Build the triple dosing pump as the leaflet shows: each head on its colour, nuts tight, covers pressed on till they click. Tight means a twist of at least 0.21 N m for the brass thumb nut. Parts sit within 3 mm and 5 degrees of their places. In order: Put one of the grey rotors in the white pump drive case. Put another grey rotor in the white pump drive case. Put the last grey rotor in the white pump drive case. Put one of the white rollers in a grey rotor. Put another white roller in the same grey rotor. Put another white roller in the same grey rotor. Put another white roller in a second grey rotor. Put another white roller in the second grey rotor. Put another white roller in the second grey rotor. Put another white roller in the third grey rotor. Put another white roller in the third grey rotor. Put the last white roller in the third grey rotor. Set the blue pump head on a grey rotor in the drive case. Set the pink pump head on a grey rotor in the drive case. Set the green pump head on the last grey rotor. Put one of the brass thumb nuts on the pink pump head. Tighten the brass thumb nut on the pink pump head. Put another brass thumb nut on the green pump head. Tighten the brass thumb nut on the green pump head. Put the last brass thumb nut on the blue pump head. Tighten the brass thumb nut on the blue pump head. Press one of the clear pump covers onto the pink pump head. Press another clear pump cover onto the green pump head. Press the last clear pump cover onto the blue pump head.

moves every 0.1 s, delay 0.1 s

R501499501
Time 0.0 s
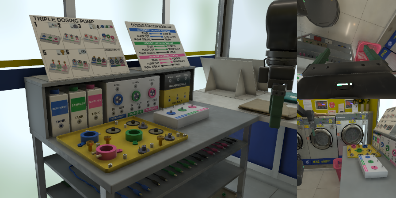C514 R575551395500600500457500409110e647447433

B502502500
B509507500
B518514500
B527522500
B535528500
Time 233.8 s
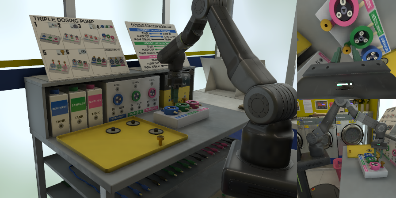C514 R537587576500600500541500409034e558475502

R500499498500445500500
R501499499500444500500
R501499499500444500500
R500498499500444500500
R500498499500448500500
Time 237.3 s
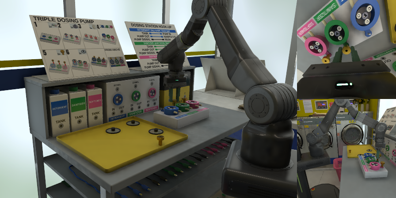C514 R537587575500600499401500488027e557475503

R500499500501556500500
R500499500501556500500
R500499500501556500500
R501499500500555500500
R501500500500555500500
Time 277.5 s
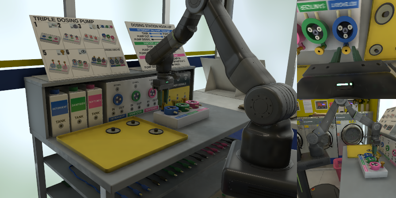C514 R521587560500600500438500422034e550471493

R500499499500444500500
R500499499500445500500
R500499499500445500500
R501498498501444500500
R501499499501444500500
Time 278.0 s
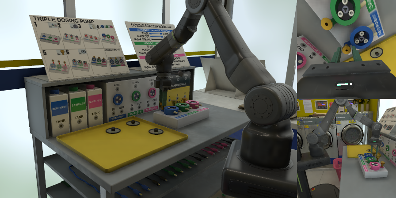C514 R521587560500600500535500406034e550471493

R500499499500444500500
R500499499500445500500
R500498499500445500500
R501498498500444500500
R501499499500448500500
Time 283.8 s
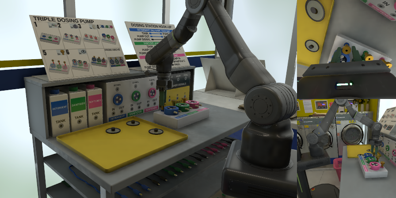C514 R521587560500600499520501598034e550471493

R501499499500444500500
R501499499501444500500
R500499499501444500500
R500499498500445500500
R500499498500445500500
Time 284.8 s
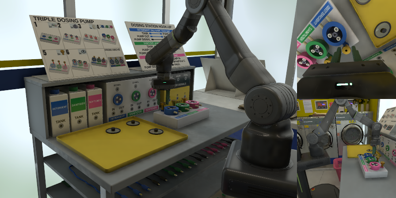C514 R521587560500600500404500472034e550471493

R500499499501444500500
R501499499501444500500
R501499498500444500500
R501499498500445500500
R500499499500445500500
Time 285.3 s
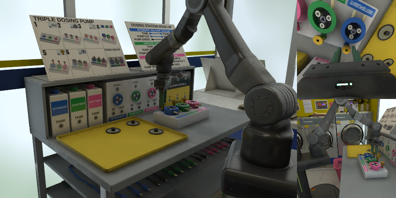C514 R521587560500600500475500403034e550471493

R500499499501444500500
R500499499501444500500
R501499498500445500500
R501499499500445500500
R500499499500444500500
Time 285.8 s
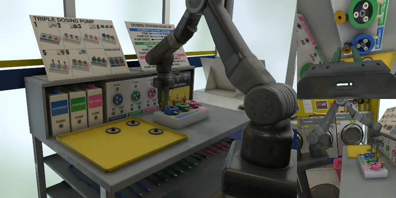C514 R521587560500600500577500436034e550471493

R500499499501444500500
R500499499501444500500
R501499499500448500500
R501499499500468500500
R501499499500488500500
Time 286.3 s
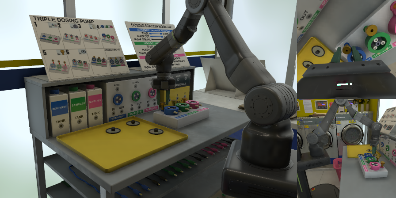C514 R521587560500600500598500521034e550471493

R500499498
R500499498500500500480
hold
hold
hold
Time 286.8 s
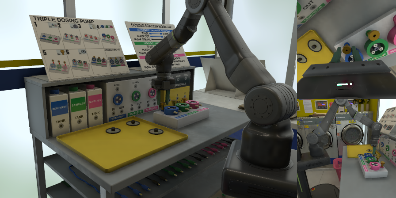C514 R521587560500600500595500532034e550471493

hold
hold
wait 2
R500499499500523501500
R500499499500546501500
R500499499500555500500
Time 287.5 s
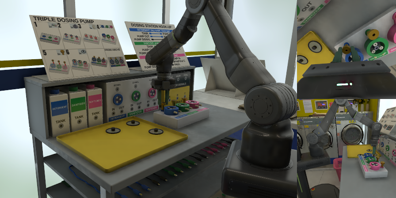C514 R521587560500600500598500520027e550471493

R500499499500556500500
R500499499500556500500
R500499499500555500500
R500499499500555500500
R500499499500556500500
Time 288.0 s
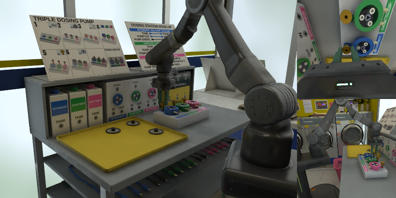C514 R521587560500600500568500427027e550471493

R500499499500556500500
R500499499500556500500
R500499499500556500500
R500499499500555500500
R500499499500555500500
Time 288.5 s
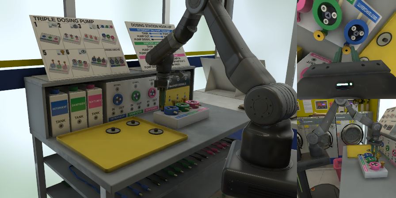C514 R521587560500600500462500407027e550471493

R500499499500556500500
R500499499500556500500
R500499498500556500500
R500499498500556500500
R500499498500555500500
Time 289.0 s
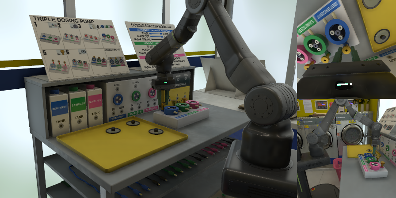C514 R521587560500600500403500475027e550471493

R500499498500555500500
R500499498500556500500
R500500498500556500500
R500500498500556500500
R500500498500556500500
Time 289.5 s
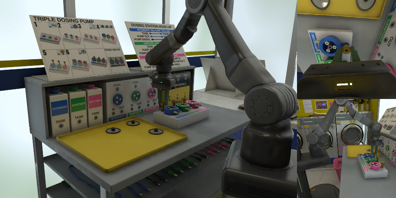C514 R521587560500600500428500570027e550471493

R500500499500555500500
R500500499500555500500
R500500499500556500500
R499500499500556500500
R499500499500552500515
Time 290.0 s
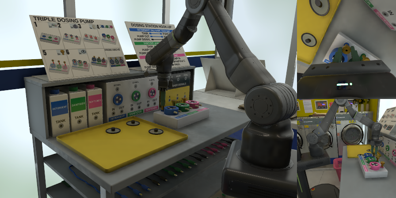C514 R521587560500600500522500597027e550471493

R499500499500533501507
hold
R500500499500502500500
hold
R500499498
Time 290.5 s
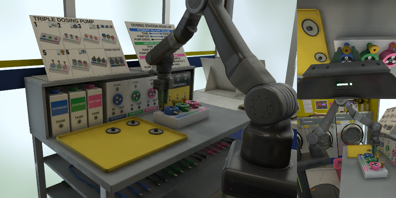C514 R521587560500600500567500574034e550471493

hold
hold
hold
R501499499500477500500
R501499499500454500500
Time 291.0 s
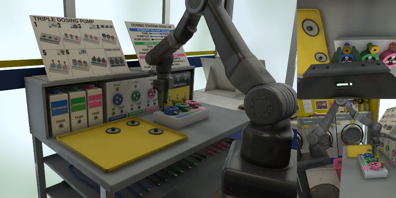C514 R521587560500600500564500577034e550471493

R501499499500445500500
R500499499500445500500
R500499499500444500500
R500499499500444501500
R501499499500444501500
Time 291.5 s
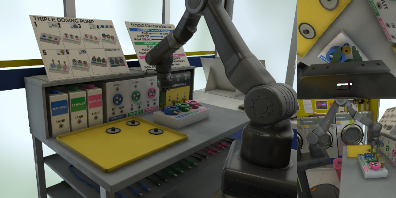C514 R521587560501600500479501598034e550471493

R501499499500445500500
R501499499500445500500
R500499499500444500500
R500499499501444500500
R500499498501444500500
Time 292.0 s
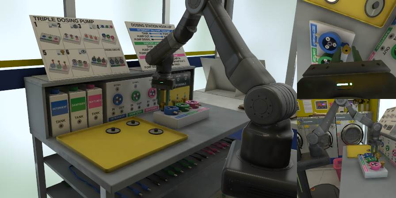C514 R521587560500600499405500532034e550471494

R501499498500445500500
R501499499500445500500
R500499499500444500500
R500499499500444500500
R500499499500444500500
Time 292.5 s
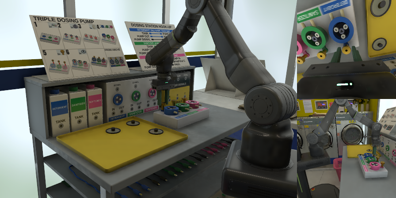C514 R521587560500600500424500435034e550471493

R501499499501445500500
R501498499501445500500
R501498498500444500500
R500499499500444500500
R500499499501445500500
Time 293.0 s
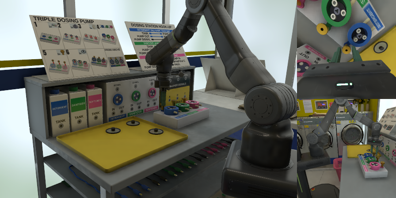C514 R521587560500600500516500401034e550471493

R500499499501445500500
R501499498500444500500
R501499499500444500500
R500499499500444500500
R500499499500445500500
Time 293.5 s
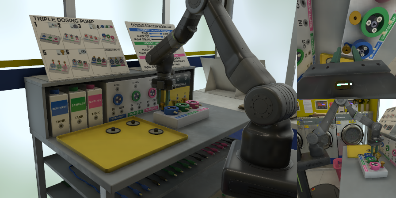C514 R521587560500600500596500472034e550471493

R500499499500448500500
R501499499501467500500
hold
hold
R500499498500500500480
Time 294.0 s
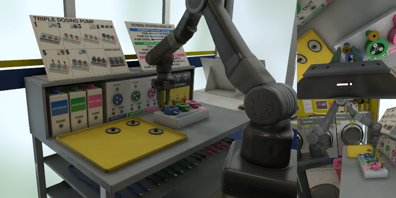C514 R521587560500600500595500532034e550471493

hold
hold
hold
hold
R500499499
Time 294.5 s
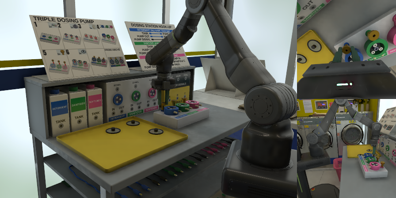C514 R521587560500600500595500532027e550471493

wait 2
R500499499500523501500
R500499499500546501500
R500499499500555501500
R500499499500555501500
R500499499500555501500
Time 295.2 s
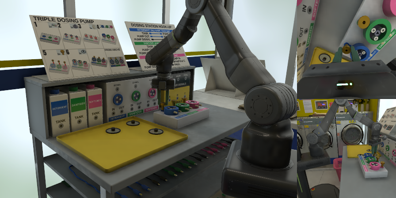C514 R521587560500600500592500460027e550471493

R500499499500556501500
R500499499500556501500
R500499499500556500500
R500499499500555500500
R500499499500555500500
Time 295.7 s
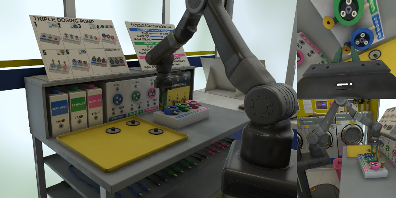C514 R521587560500600500523500403027e550471493

R500499499500556500500
R500499499500556500500
R500499499500555500500
R500499499500555500500
R500499499500556500500
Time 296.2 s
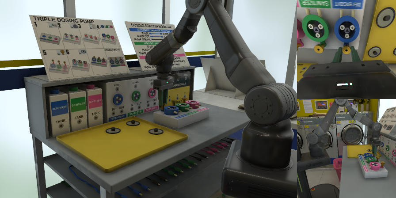C514 R521587560500600500429500430027e550471493

R500499498500556500500
R500499498500556500500
R500499498500556500500
R500499498500555500500
R500499498500555500500
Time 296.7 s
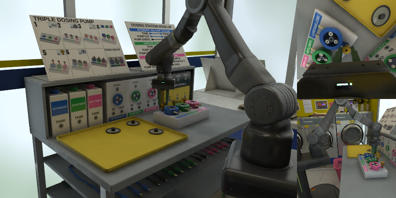C514 R521587560500600500403500525027e550471493

R500499498500556500500
R500499498500556500500
R500499498500555500500
R500499498500555500500
R500499499500556500500
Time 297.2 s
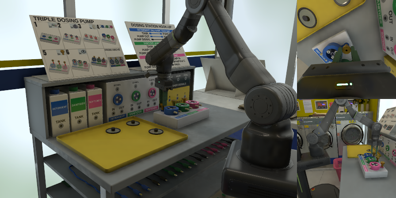C514 R521587560500600500471500596027e550471493

R500499499500556500500
R500499499500556501500
R499499499500552501515
R499499499500533500507
hold
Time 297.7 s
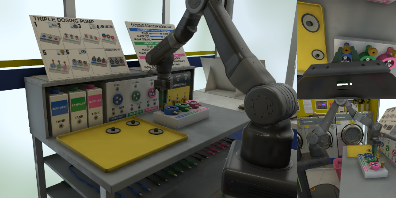C514 R521587560500600500563500578031e550471493

hold
R501499498500500501500
hold
hold
hold
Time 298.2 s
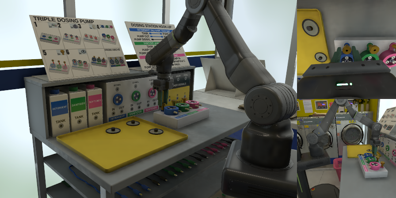C514 R521587560500600500566500575034e550471493

R501499499500477500500
R501499499500454500500
R501499499500445500500
R500499499500445500500
R500499499501444500500
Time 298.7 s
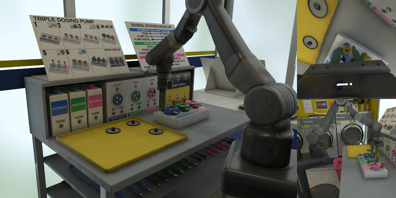C514 R521587560500600499499501600034e550471494

R500499499501444500500
R501499498500445500500
R501499499500445500500
R501499499500444500500
R500499499500444500500
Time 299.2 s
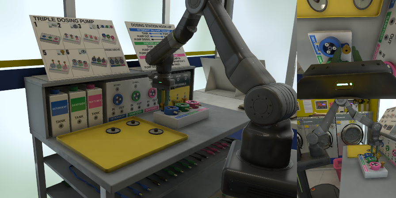C514 R521587560500600500419500559034e550471493

R500499499500444500500
R500499499500445500500
R501499498500445500500
R501499498500444500500
R500499499501444500500
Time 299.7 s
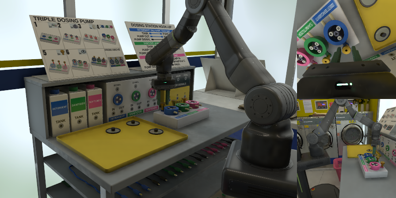C514 R521587560500600500412500452034e550471493

R500499499501445500500
R500499499500445500500
R501499499500444500500
R501500499500444500500
R501499499501444500500
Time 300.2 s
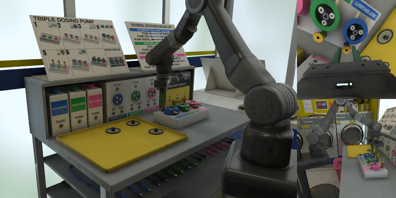C514 R521587560500600500496500400034e550471493

R500499499501444500500
R500499498500445500500
R500499498500445500500
R501499499500444500500
R501499499501444500500
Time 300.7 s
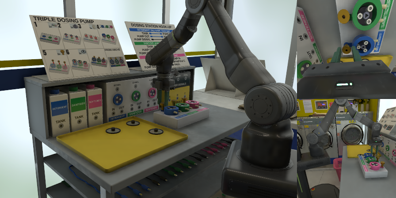C514 R521587560500600500584500445034e550471493

R500499499501445500500
R500499499500445500500
R500499499500448500500
R501499499500467500500
R501499498500488500500
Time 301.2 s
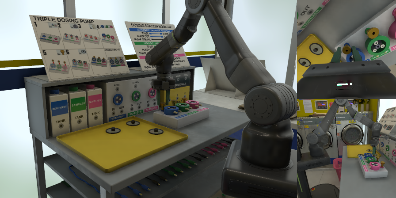C514 R521587560500600500595500530034e550471493

hold
R500499499500500500485
hold
hold
hold
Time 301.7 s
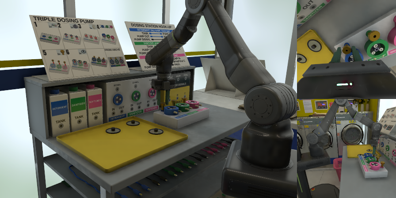C514 R521587560500600499595500532034e550471494

hold
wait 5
R500499499500523501500
R500499499500546501500
R500499499501555500500
R500499499501555500500
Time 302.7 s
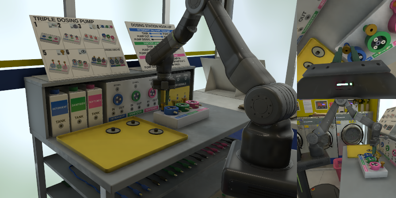C514 R521587560500600500599500490027e550471494

R500499499500555500500
R500499499500555501500
R500499499500556501500
R500499499500556500500
R500499499500555500500
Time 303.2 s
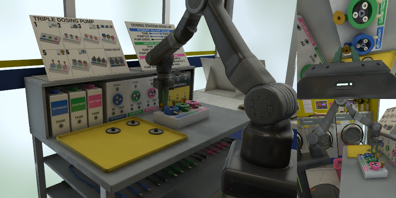C514 R521587560500600500543500410027e550471493

R500499499500555500500
R500499499500556500500
R500499499500556500500
R500499499500555500500
R500499499500555500500
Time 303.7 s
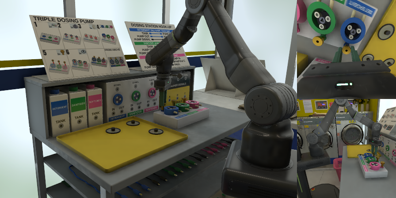C514 R521587560500600500454500411027e550471493

R500499499500556500500
R500499499500556500500
R500499499500555500500
R500499499500555500500
R500498499500556500500
